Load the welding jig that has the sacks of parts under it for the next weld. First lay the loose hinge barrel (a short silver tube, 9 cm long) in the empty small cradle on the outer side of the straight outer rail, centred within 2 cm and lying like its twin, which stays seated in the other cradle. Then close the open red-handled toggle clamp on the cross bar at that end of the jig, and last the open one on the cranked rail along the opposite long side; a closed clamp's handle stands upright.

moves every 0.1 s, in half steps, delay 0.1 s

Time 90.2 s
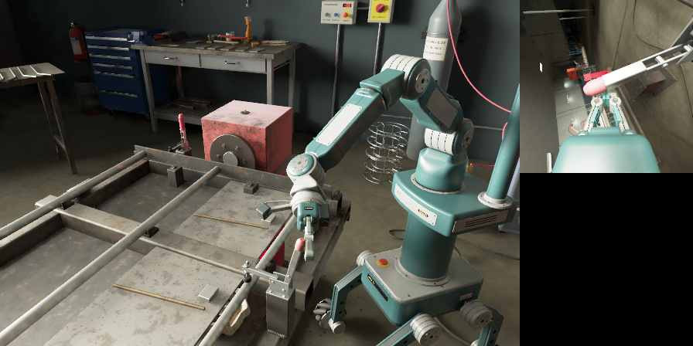C527 R521612388495535406502594535000

R470488512498500501500
R473490513
R479492512
R476492511
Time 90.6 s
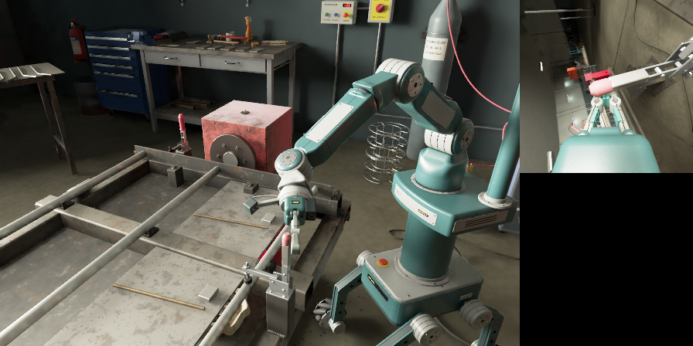C527 R516610389496534406501594534000

hold
R478492510
hold
hold
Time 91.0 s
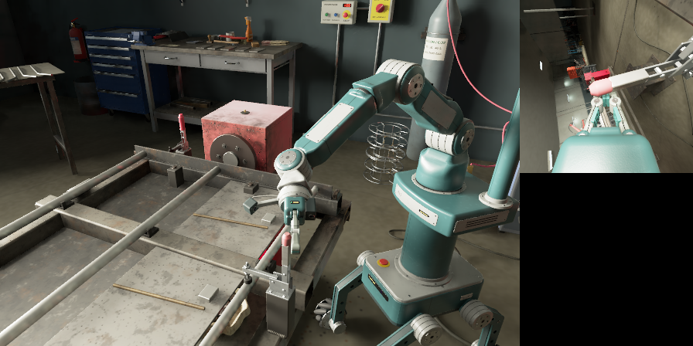C527 R516610389497534406501594534000

R492482530
R505472550498504501540
R528464565498502501540
R548466564501502502540
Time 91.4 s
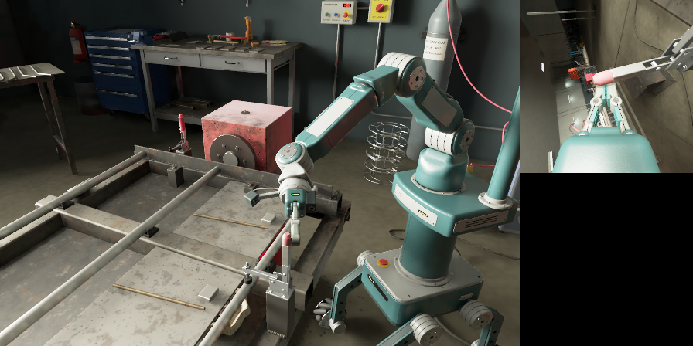C527 R517607395495534406502594534005

R565466557503500501540
R566468550502500499540
R544480532
R519492512500498500500
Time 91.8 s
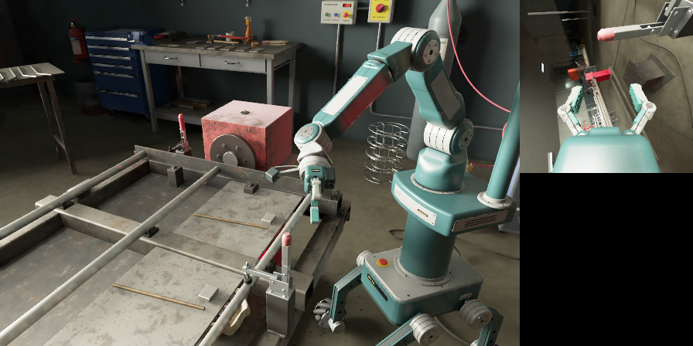C527 R529601407494534406502594534069

hold
hold
hold
hold
